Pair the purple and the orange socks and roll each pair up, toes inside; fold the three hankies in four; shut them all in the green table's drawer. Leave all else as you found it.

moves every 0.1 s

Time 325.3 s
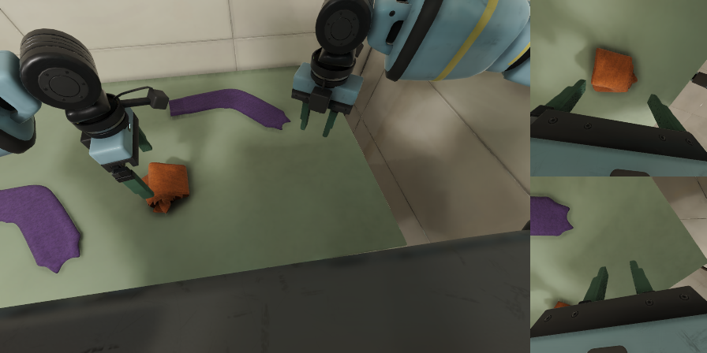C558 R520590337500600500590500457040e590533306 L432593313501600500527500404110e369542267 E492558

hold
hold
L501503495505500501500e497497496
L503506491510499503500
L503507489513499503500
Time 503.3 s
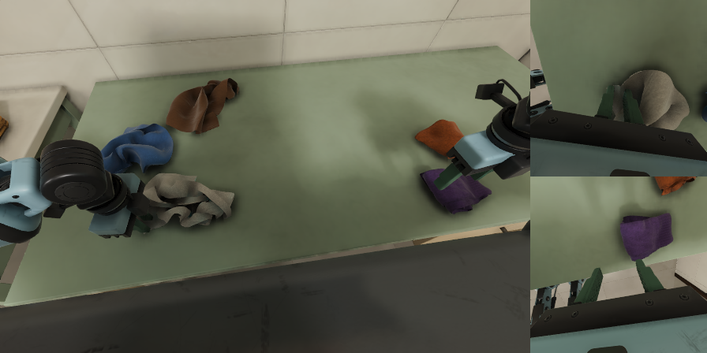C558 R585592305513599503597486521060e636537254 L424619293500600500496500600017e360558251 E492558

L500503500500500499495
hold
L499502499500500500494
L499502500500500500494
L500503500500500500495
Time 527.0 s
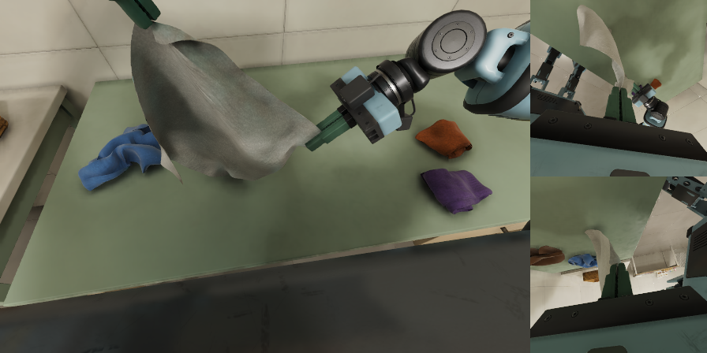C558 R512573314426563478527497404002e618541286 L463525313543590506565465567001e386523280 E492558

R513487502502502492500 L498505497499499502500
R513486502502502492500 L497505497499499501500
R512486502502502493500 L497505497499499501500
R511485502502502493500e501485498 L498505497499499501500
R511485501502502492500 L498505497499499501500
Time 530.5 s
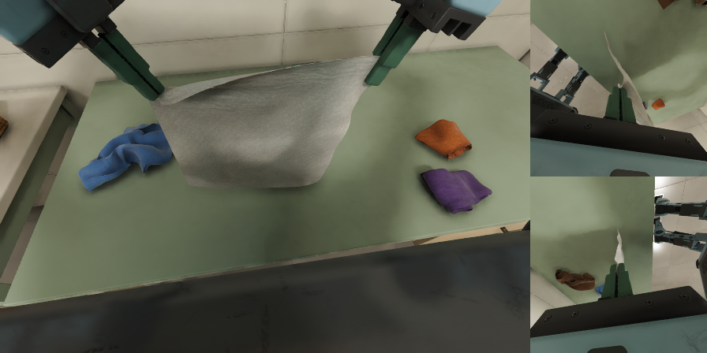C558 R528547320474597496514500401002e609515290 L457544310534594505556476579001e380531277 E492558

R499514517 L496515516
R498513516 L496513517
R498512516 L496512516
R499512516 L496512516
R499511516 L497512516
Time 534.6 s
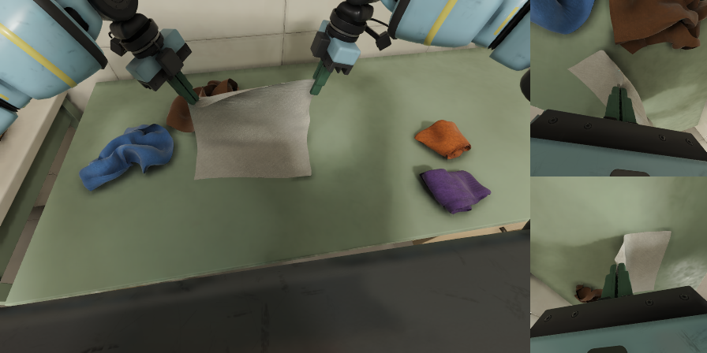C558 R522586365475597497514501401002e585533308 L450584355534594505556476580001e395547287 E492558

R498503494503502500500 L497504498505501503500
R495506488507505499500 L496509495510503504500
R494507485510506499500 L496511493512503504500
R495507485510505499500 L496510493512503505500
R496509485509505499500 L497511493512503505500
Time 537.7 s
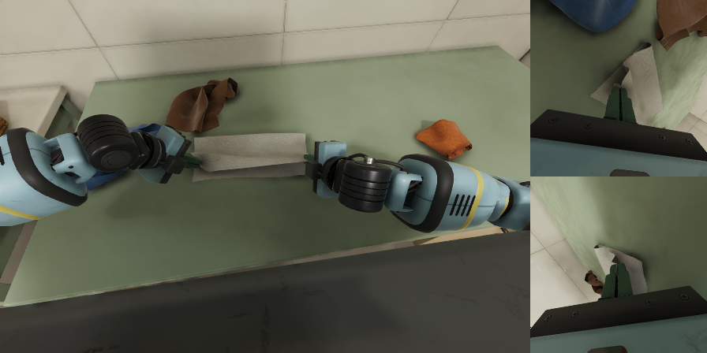C558 R519613334477566572502574433002e608578282 L449613332537583541557445561001e369567260 E492558

R500505496e499510493 L500504494
R500504495499501500500e499509494 L500504494
R500504496e498508495 L501505494
R499504497499500500500e499507495 L501504494
Re500505496 L500503496
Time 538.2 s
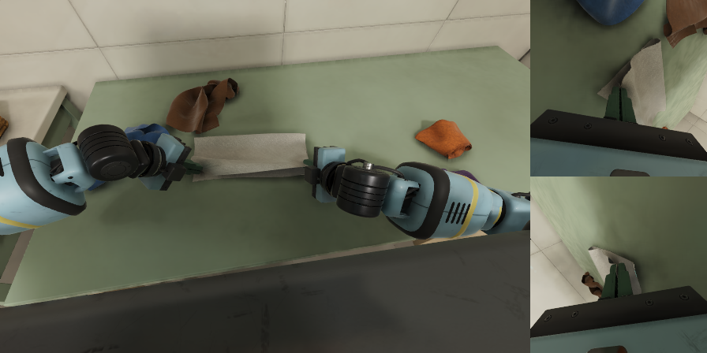C558 R519615331477567570502572431002e607583279 L449616329538583541557444560001e368568258 E492558

R500501499
hold
hold
R500500500500500500510 L500500500500500500510
R500500500500500500506 L501500500500500500508
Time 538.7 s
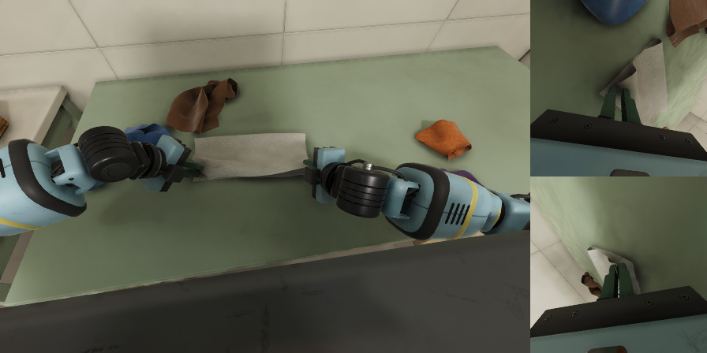C558 R519616331477568570502572431011e607583279 L449616328538583541557444561011e368568258 E492558

R500500500500500500508e499505497 L501500500500500500506
Re499508495
R500500499499500500512 L500500500501500499511
Re499506495
hold
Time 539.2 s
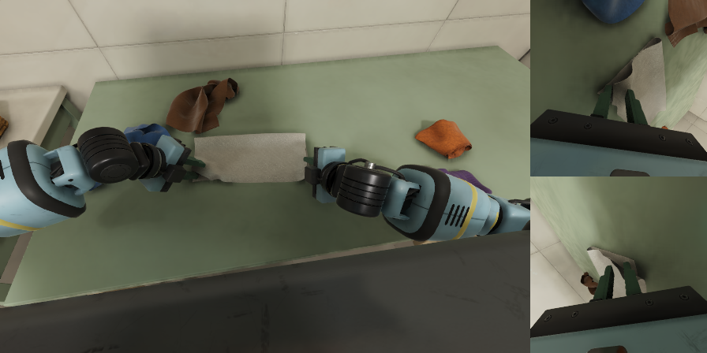C558 R519616331477568569502571430018e607586277 L449616328539582541556443560025e368568257 E492558

R500500498e499508494 L499501498
R500499495e499508494 L497500497499500501503
R500498491e500508492 L494499494
R500497489500500500503e500507492 L493499492500500500500
R500497488e501508492 L492498491
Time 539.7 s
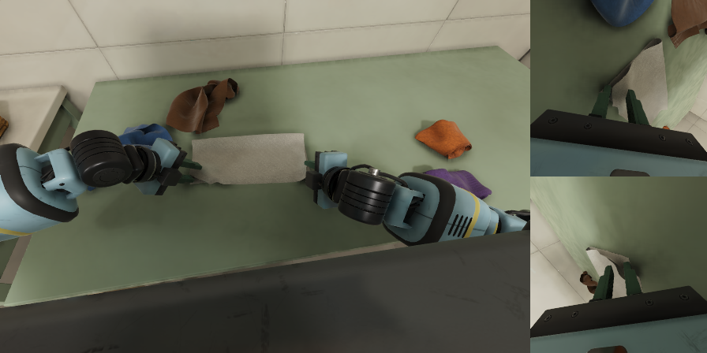C558 R519615327477568569502571430021e606590273 L447616325539583541556444560028e366567255 E492558

R501496488e500508492 L491498491
R501495490e499507493 L492497491
R500494493500500500504e498506494 L492496492500500500503
R501494495495500500500e495506498 L493494493
R502493496490500500503e492506501 L494492494
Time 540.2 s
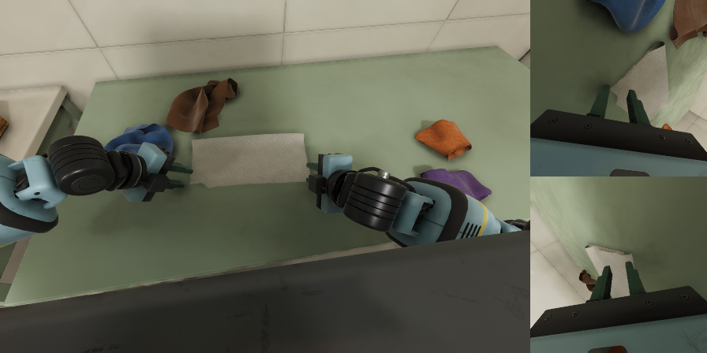C558 R520612323477572566502568427028e605593270 L442613321539583541556444560031e362565250 E492558

R504490496488500500500e490506504 L495488494
R505487497488500499503e489504507 L495484495
R506483498488500499500e491499512 L495482495
R507480499487500499504 L495479495500501500504
R508479499487500499500 L495478495
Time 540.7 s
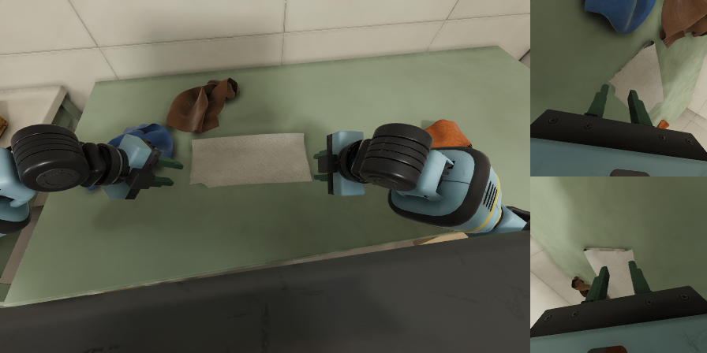C558 R523604322478584550503552414035e600593275 L440605318539583541557444560035e359560247 E492558

R508479499489500500500 L496477496
R505487499493500500500 L497486497
hold
R500500500
R500500500
R500500500500499500500 L501500500500501501500
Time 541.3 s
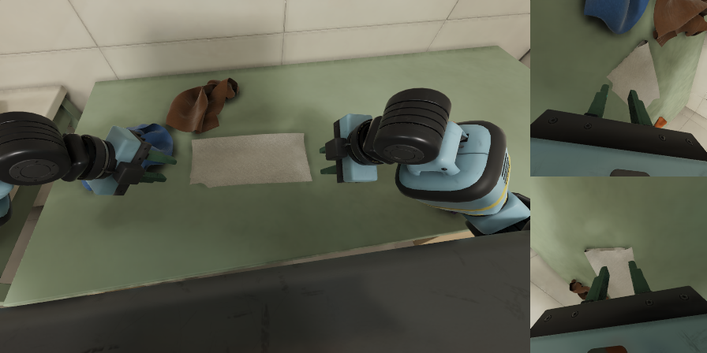C558 R525598321478589540503542409035e598590280 L439599317539583541557444560035e358558246 E492558

R500500500500497499500 L501499501499507504500
R500499500500495498500 L501498502499514507500
R500499500500494497500 L501498502499517508500
R499499499500494497503 L501499502499517508503
R498499499500494497500 L501499503499517509500e507493516
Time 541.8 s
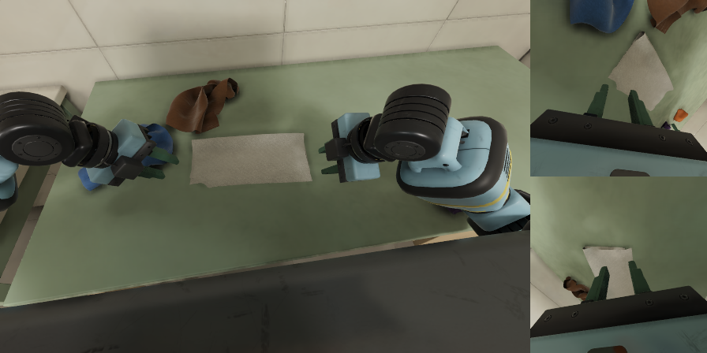C558 R525598321478590538512541410039e599589281 L439598318538588531575452545038e360556251 E492558

R498500500500494498500 L501498503499517509500
R499500500500494498500 L501498503499517509500
R499499500500494497500 L502499503499517509500
R498499500500495497500 L502500503498517509500
R497499500500494498503e500495504 L501499503498518508503
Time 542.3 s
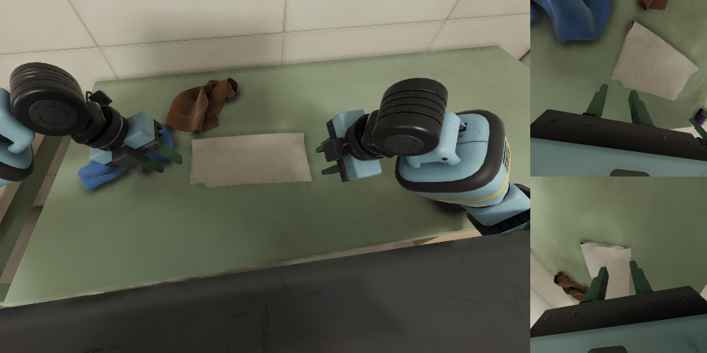C558 R524597321478591536523541412038e598588283 L440597319531593519591465522038e365553260 E492558

R497500499500494498500e503492504 L502499503499518508500
R497500499500494497500 L502499504499517509500
R497500499500494497500e501493505 L502500504499517509500
R497500500500494498500 L502499505499517509500
R497499500500494498500 L502499504499517508500
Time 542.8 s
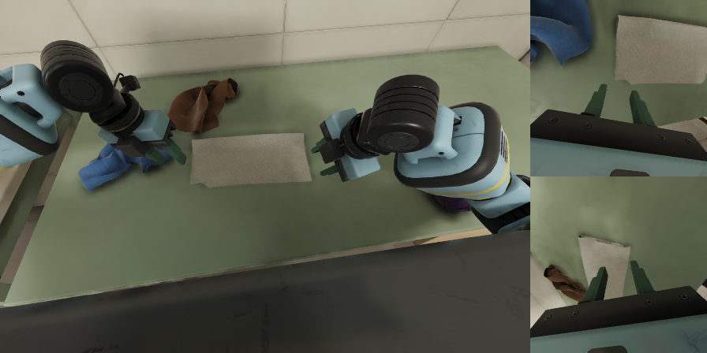C558 R522597321478592534534540415041e599584285 L441597321520598507598480491041e372551269 E492558

R497500499500494497503e501492506 L502499504499517508503
R497500500500494497500 L502500505499517509500
R497500500500494498500e502490506 L502500506499517509500
R496500500500494498500 L502500506499517509500
R497500500500494497500 L502500505499518508500
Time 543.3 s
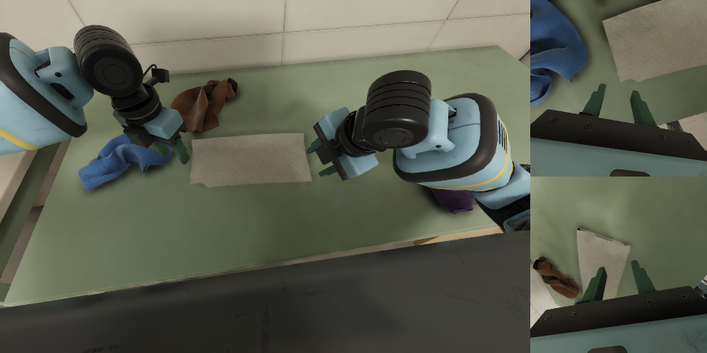C558 R520597320479593531546537420044e599580288 L442597324504600500591496458044e380548276 E492558

R496499499500494497500e498494505 L503500506500519505500
R496500499500494497500e500492506 L504501506500519502500
R496500500500493497500e499493506 L505500507500519500500
R496501501500493497503 L505500507500519500503
R494500501500493497500 L506500508501519500500e507495505
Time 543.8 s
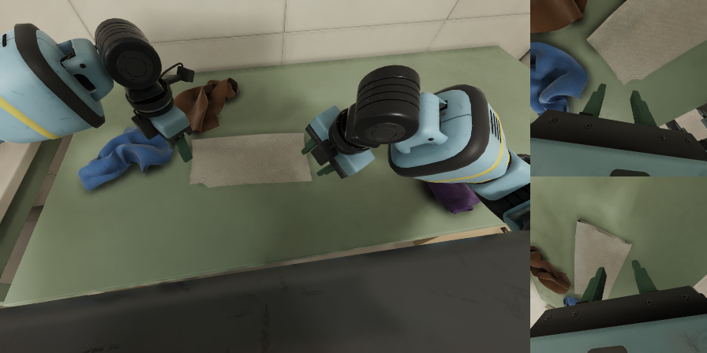C558 R518597321480594529558535426047e597577291 L444597328500600500570500428047e384547280 E492558

R494501501500494497500e496493506 L506501507500519500500
R494500501500494498500e497493506 L507501508500519500500
R494501501500493498500 L507502508500519500500
R493501501500493497500 L507501508501519500500
R493500502500494497500 L508501508500520500500
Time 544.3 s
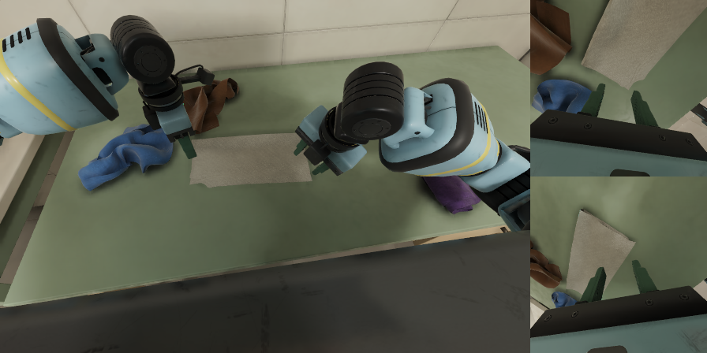C558 R515598321482595526568532434047e594575294 L448597332500600500540500408047e389546283 E492558

R492500502500494497500e493495507 L508502508500519500500
R492501501500493497500e494492508 L508502508500519500500
R492501501500493497500e494493507 L508501509500519500500
R492501501500494497503 L508501509500519500503
R492501502500494497500 L508502508501519500500
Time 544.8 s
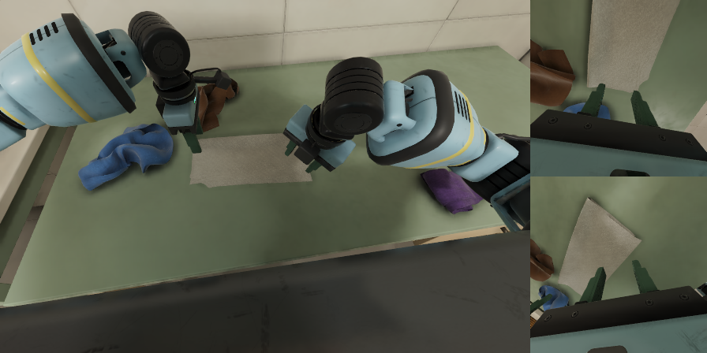C558 R511598322484596524577528443050e590572298 L452598337500600499505499400047e395546286 E492558

R492501502500493497500 L509503507501520500500
R492501502500493497500 L509502508500519500500
R491501502500494498500e493492507 L509502508500519500500
R491501501500493497500e494489508 L510502508500519500500
R491501501500492497500e492489507 L510502508500518500500
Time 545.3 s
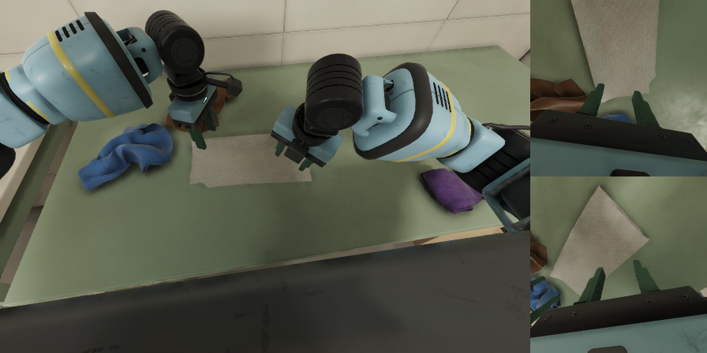C558 R506599323486596522585523453050e586569301 L457599341500600500469499405050e401546289 E492558

R489502501500492497500e490493506 L512502508501517500500
R488503502500492497500 L513503509501517500500
R488504502500492496500 L513503509500517500500
R488504502500492496500 L513503510500517500500
R487504502500492497500 L514503509500517500500
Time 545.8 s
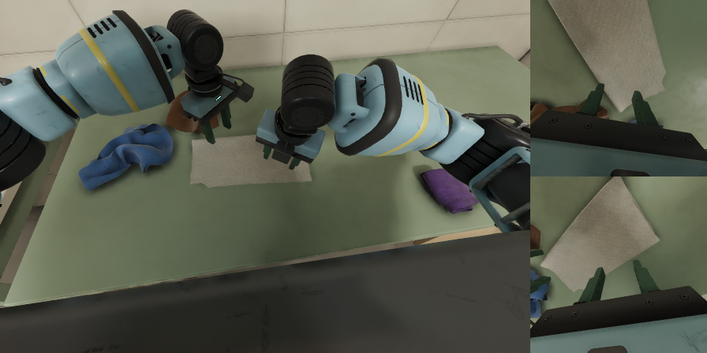C558 R500601324489597520593517467050e579567305 L464601346500600500441500420050e409546292 E492558

R487504502500493497500 L514503509500517500500
R487505502500493497500 L514504509500518500500
R487505502500492497500 L514504509501518500500e518499504
R486506502500492496500 L514505508501517500500e517497503
R487506501500492496500 L513504507500517500500
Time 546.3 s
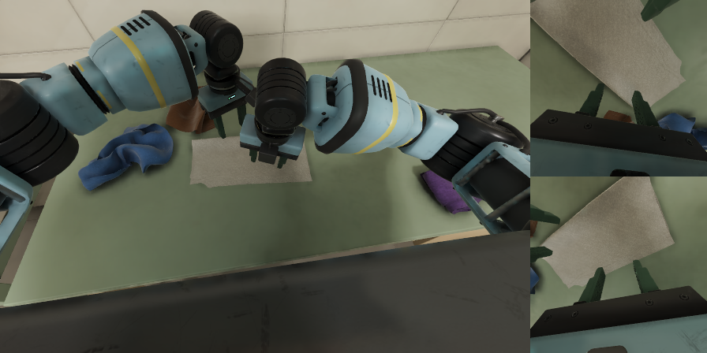C558 R493604325492598519597511480050e571567307 L471603350500600500418500443050e419546294 E492558

R487506501500492497500 L512505507500518500500
R488507501500492497500 L511506506500517500500
R488507501500492497500 L510506504501517500500
R489507501500492497500 L509507503500517500500
R490508501500492496500 L508509502498515499500
